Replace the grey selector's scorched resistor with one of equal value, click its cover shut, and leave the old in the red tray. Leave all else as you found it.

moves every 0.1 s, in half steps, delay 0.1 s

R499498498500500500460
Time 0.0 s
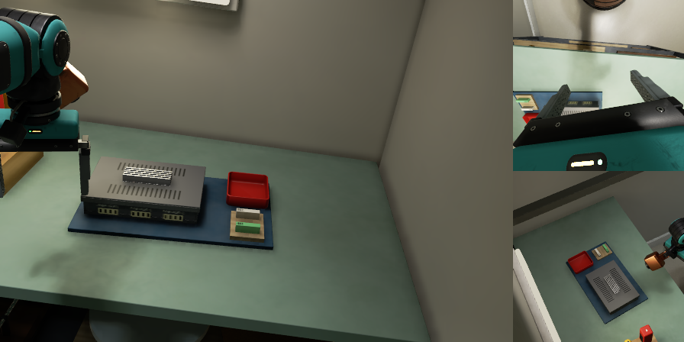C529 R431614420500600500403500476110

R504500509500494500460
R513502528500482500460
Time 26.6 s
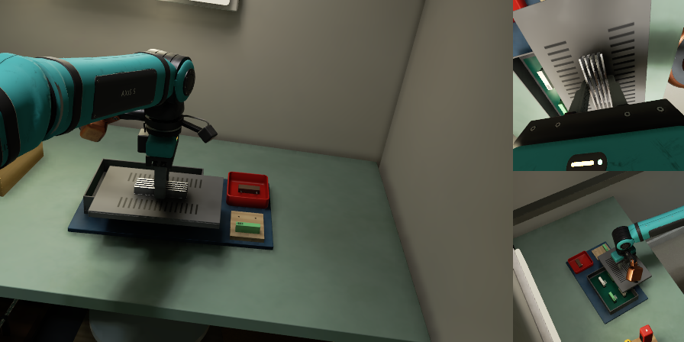C529 R469636468500600500501500400033

R449498608
R459504586
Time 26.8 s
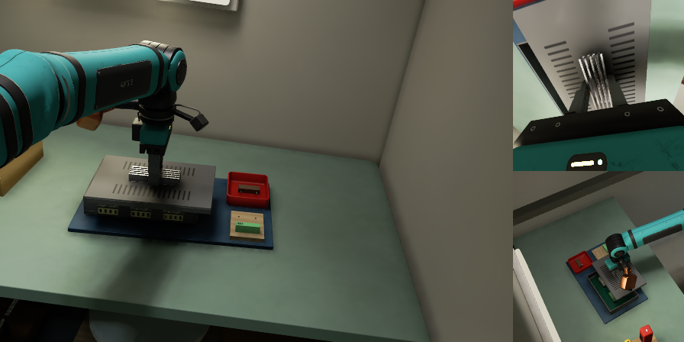C529 R466636476500600500501500400033

R471514562
R480516537
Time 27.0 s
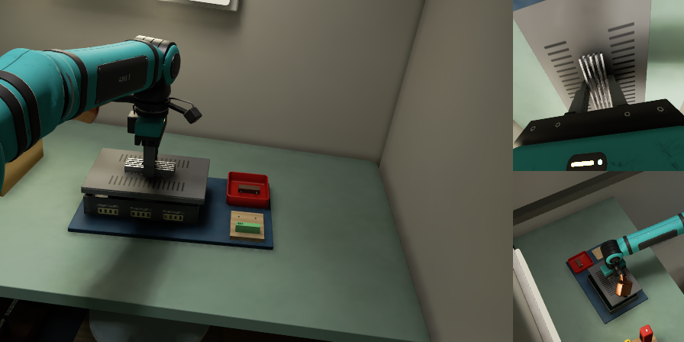C529 R461637486500600500501500400033

R490510517
hold
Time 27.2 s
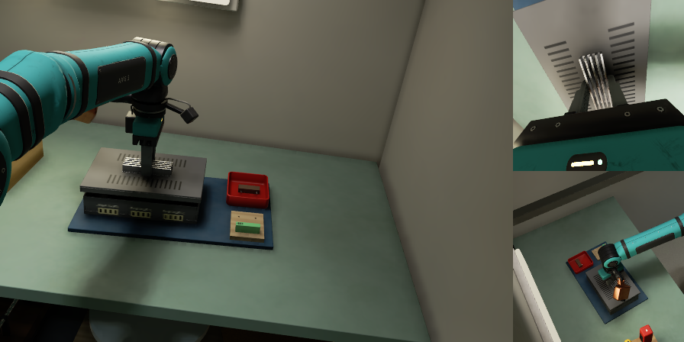C529 R460639488500600500501500400033

hold
hold
R499504498
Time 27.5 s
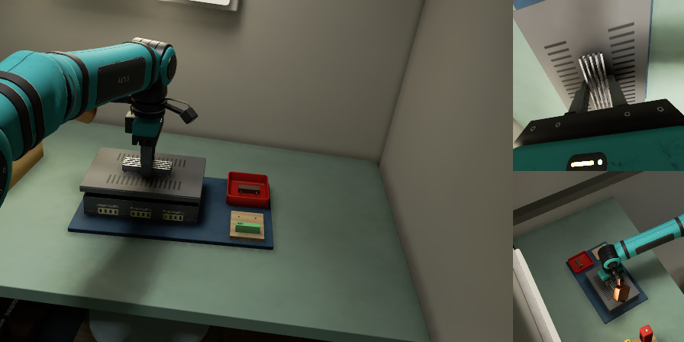C529 R460639489500600500501500400033

R500512497
R500518497
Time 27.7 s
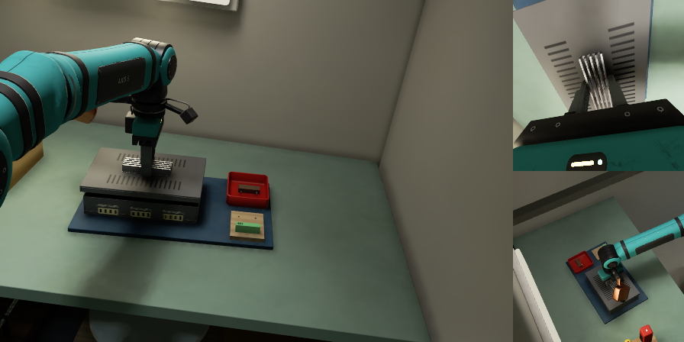C529 R460639489500600500501500400033

R500518497
R499516498
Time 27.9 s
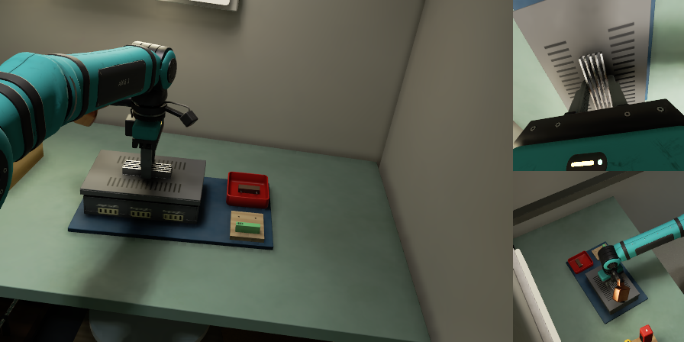C529 R460641489500600500501500400033

R499518498
R499520498
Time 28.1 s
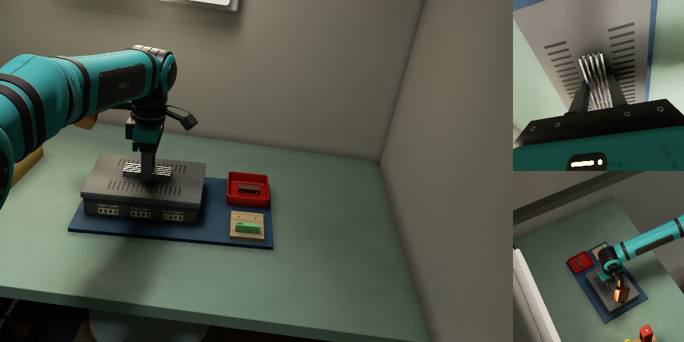C529 R460643489500600500501500400033

R498520497
R499520498
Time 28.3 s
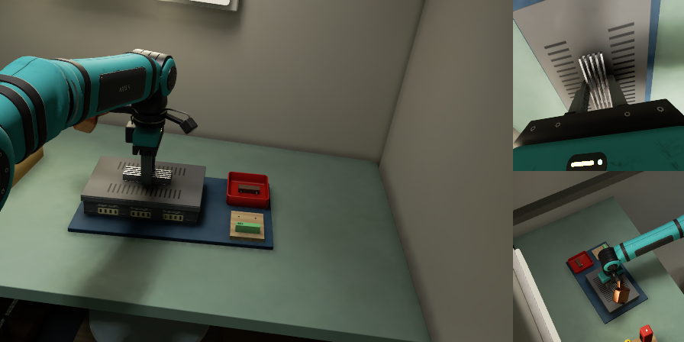C529 R460645489500600500501500400033

R499524498
hold
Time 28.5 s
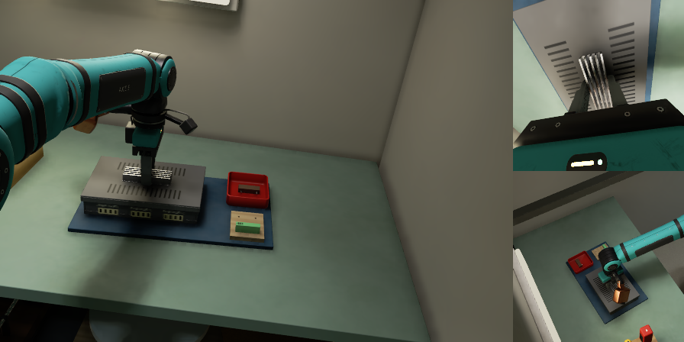C529 R460645489500600500501500400033

hold
R499514498
R499506498
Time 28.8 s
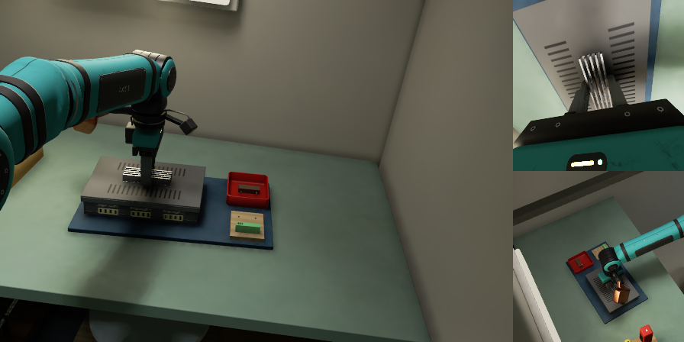C529 R460645489500600500501500400033

R499498498
R499492498
R499490498
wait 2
R499494498500500500521
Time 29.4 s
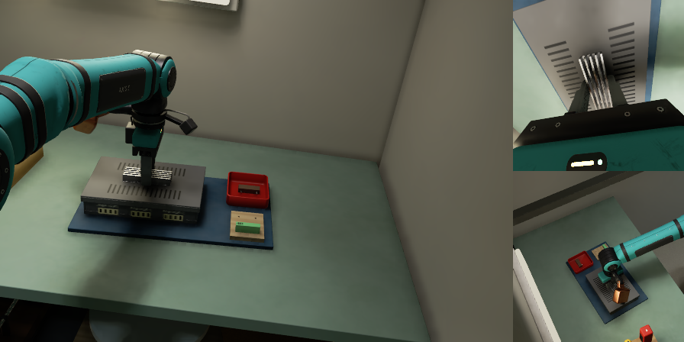C529 R460645489500600500501500400033

hold
R498486497
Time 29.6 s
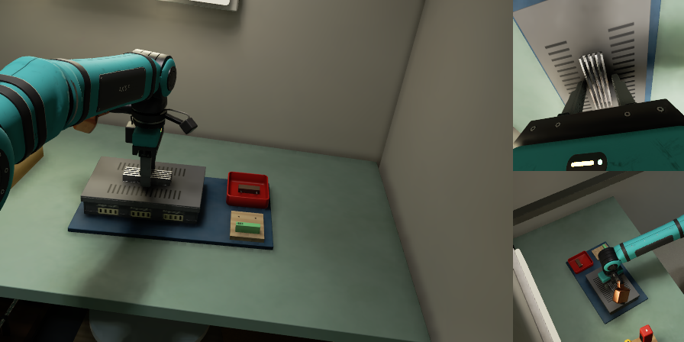C529 R460645489500600501501501400048

R498470497
R499438496
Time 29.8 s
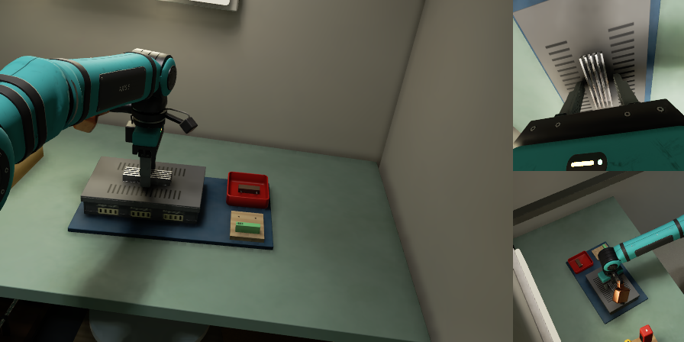C529 R460644489500600500501500400054

R500414497
R500400497
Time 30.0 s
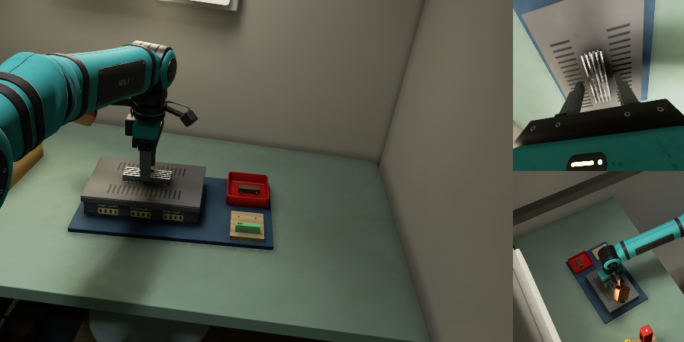C529 R460639489500600500501500400054

R499402498
R499420498
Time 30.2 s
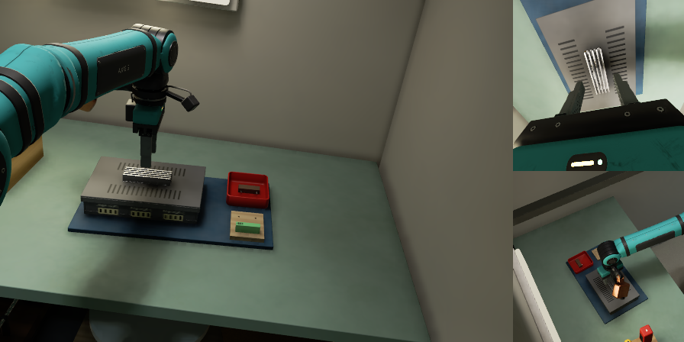C529 R460630489500600500501500400054

R499442498
R499468498
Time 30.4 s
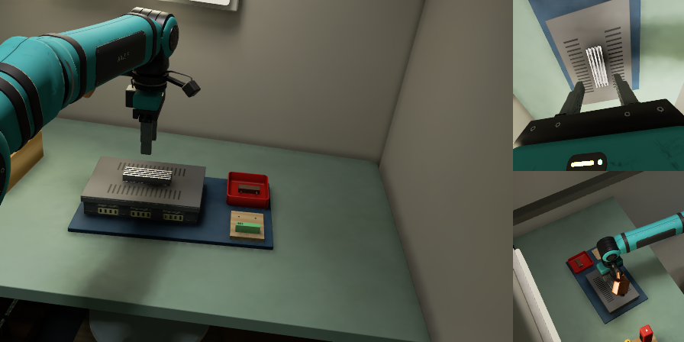C529 R460624489500600500501500400054

R498484497
hold
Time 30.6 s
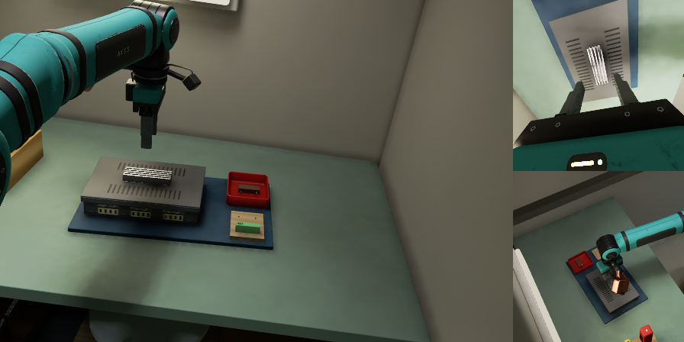C529 R460622489500600500501500400054

hold
hold
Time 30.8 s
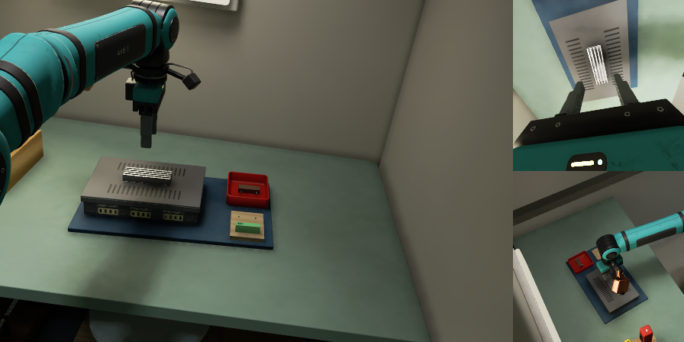C529 R460621489500600500501500400054

hold
hold
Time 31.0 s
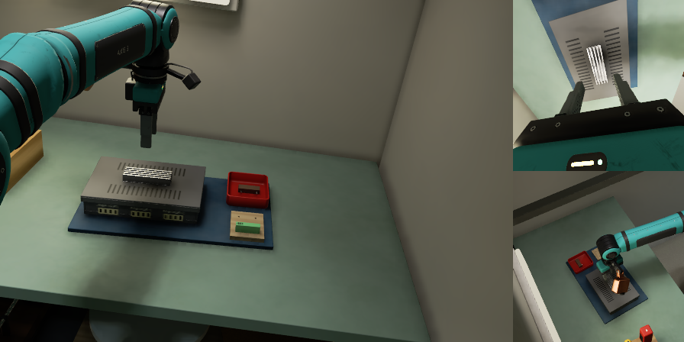C529 R460621489500600500501500400054

hold
hold
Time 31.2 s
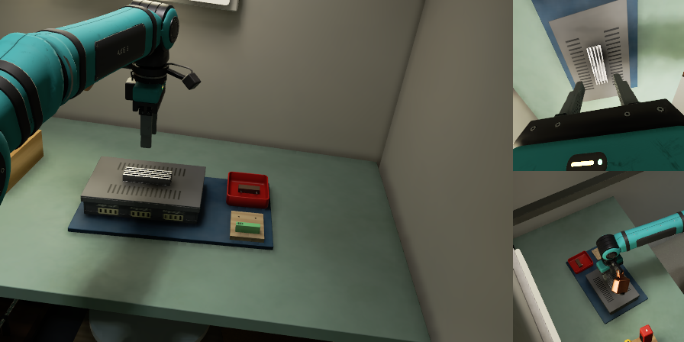C529 R460621489500600500501500400054

hold
hold
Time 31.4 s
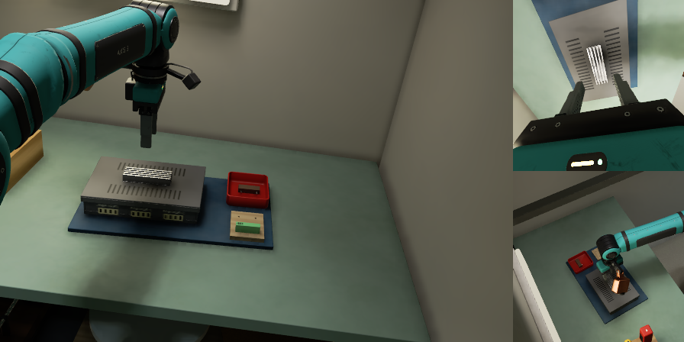C529 R460621489500600500501500400054

done
